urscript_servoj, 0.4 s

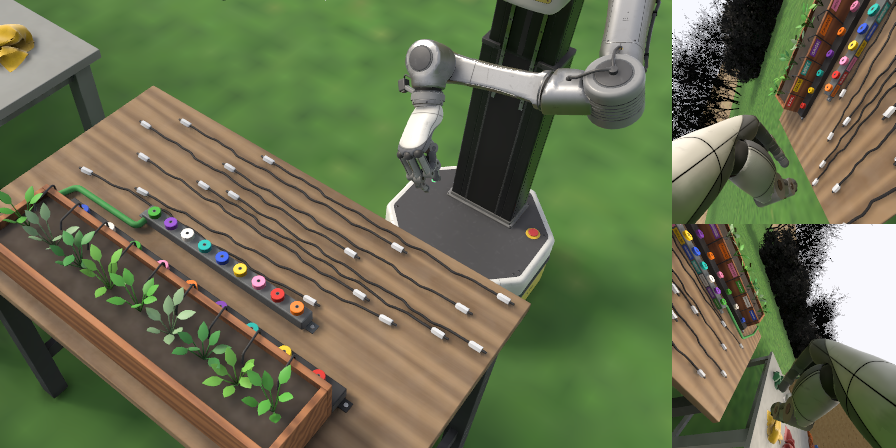R joints -34 109 -13 133 -8 -63 88, 454 -568 334, 19 -62 -76, 97 -1 24, 9, tips 16 33 134, 17 68 136, 7 47 80, -11 44 72. L joints 72 38 -86 112 36 -105 78, 632 133 287, -1 53 -85, -100 0 2, 9, tips 16 -33 134, 17 -68 135, 7 -47 81, -11 -43 71. Torso joints 867. Base. Camera 1549 578 1340, -52 -38 -77, -61 79 2
servoj([-0.5868, 1.8985, -0.2294, 2.3244, -0.1384, -1.1046, 1.5412]) # right
rq_move(234) # right
set_thumb([0.016, 0.033, 0.134]) # right
set_index([0.017, 0.068, 0.136]) # right
set_middle([0.007, 0.047, 0.080]) # right
set_ring([-0.011, 0.044, 0.072]) # right
servoj([1.2590, 0.6658, -1.4950, 1.9606, 0.6266, -1.8300, 1.3627]) # left
rq_move(233) # left
set_thumb([0.016, -0.033, 0.134]) # left
set_index([0.017, -0.068, 0.135]) # left
set_middle([0.007, -0.047, 0.081]) # left
set_ring([-0.011, -0.043, 0.071]) # left
set_torso([0.867])
set_base([0.000, 0.000, 0.0000])

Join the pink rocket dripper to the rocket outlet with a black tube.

servoj([-0.2915, 1.5346, -0.5188, 2.2969, -0.3406, -1.1441, 1.3197]) # right
set_thumb([0.016, 0.032, 0.135]) # right
set_index([0.016, 0.068, 0.136]) # right
set_middle([0.007, 0.047, 0.081]) # right
set_ring([-0.011, 0.043, 0.072]) # right
servoj([1.2602, 0.6664, -1.4941, 1.9589, 0.6281, -1.8287, 1.3604]) # left
set_index([0.016, -0.069, 0.135]) # left
set_ring([-0.010, -0.043, 0.071]) # left
set_base([0.000, 0.000, 0.0003])
